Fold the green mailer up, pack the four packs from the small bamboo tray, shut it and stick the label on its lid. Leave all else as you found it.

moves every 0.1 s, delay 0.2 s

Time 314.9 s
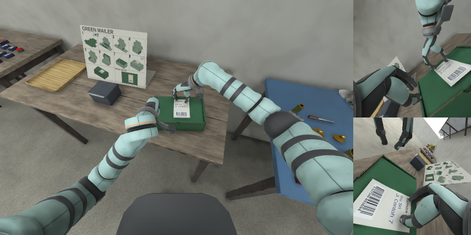C554 R505615359500600500409500542038t513515604i517564605m503568606e576578297 L478601332502592539506539408016t513475604i517446605m504446605e431616261 E500546

R500505489 L463482501497499500500e488496504
R500506497 L477489502
R500505499m500499500 L492496501
hold
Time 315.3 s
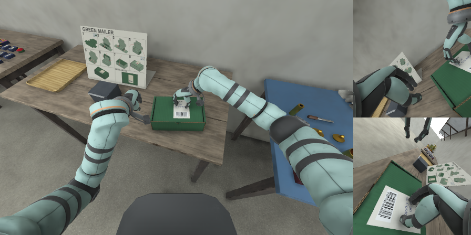C554 R505616352500600501409500542036t513515604i517563606m503565605e581580296 L461594334502594535505534406016t513475604i517446605m504446605e425615262 E500546

R501501499i501501500
R501497499i501501500
R501492497
R500492485
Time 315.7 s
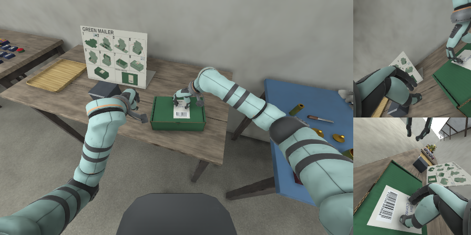C554 R505617352500600500409500542036t513515604i518563605m503564605e581581295 L460593334502594535506534406016t513475604i517446605m504446605e425615262 E500546

R500496473
R501501478
R500505489
R500506497
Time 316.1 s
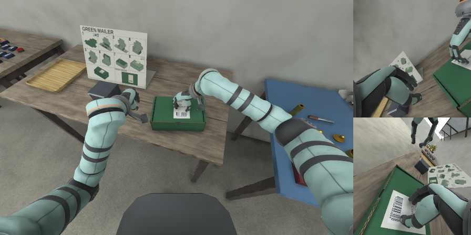C554 R506615345500600501409500542036t513515604i518564605m503564605e585581293 L460593334502594535506534406016t513475604i517446605m504446605e425615262 E500546

R500505499
hold
hold
hold
hold
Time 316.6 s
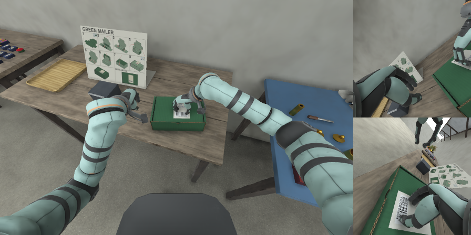C554 R505617344500600501409500542036t513515604i518564605m503564605e586582292 L460593334502594535506534406016t513475604i517446605m504446605e425615262 E500546

R500495499 Lt500503500i500497500m500496500
R501488499 Lt500509500i500491500m500491500
R502481499 Lt500512500i500489500m500488500
R504476499 Li500491500m500491500
R516477501e510490500
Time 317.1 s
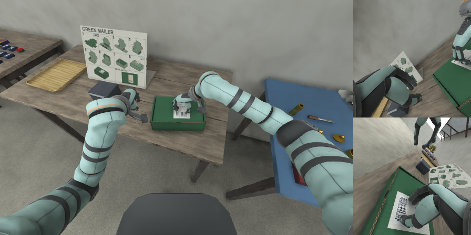C554 R506615343500600500409500542036t513515604i518564605m503564605e586581293 L460593334502594534506534406022t513478604i518443605m504443605e425615262 E500546

R531479504e518491496 Lt500502500
R541482507
R547485509
R549487509
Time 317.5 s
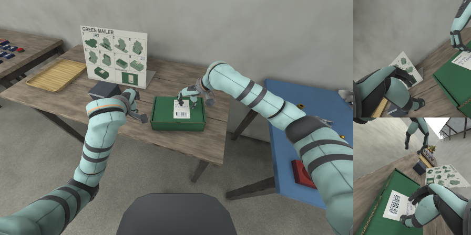C554 R513605344500600500409500542036t513515604i518564605m503564605e592576293 L461593334502594535506534406040t512487604i518435605m504434605e425615262 E500546

R549487508
R548486508
R548487509
R548487509
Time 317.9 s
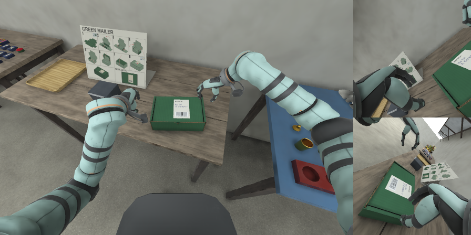C554 R534600349500600500409500542036t513515604i518564605m503564605e603571287 L460593334502594535506534406040t512487604i518434605m504434605e425615262 E500546

R545487508
R527492505
hold
R499498499
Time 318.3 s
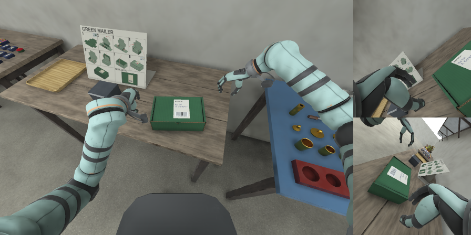C554 R556594353500600500409500541036t513515604i518564605m503564605e611566282 L460593334502594535506534406040t512487604i518434605m504434605e424615262 E500546

hold
hold
hold
hold
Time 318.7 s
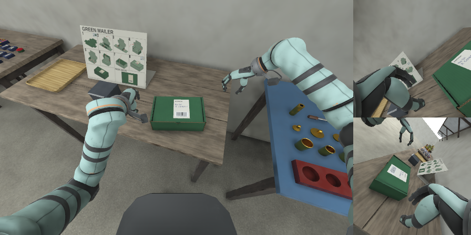C554 R558594353500600500409500542036t513515604i518564605m503564605e611565282 L460593334502594534506534406040t512487604i518434605m504434605e425615262 E500546

hold
hold
hold
hold
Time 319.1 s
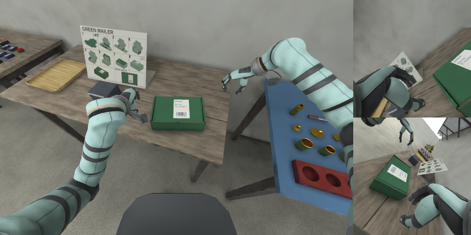C554 R558594353500600500409500542036t513515604i518564605m503564605e611565282 L460593334501594535506534406040t512487604i518434605m504434605e425615262 E500546

hold
hold
hold
hold
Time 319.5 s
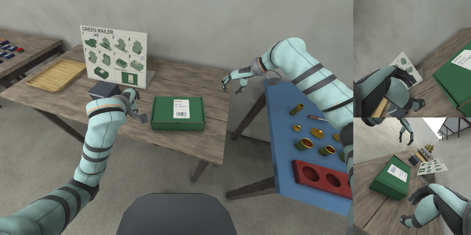C554 R558594353500600500409500542036t513515604i518564605m503564605e611565282 L460593334501594535506534406040t512487604i518434605m504434605e425615262 E500546

done
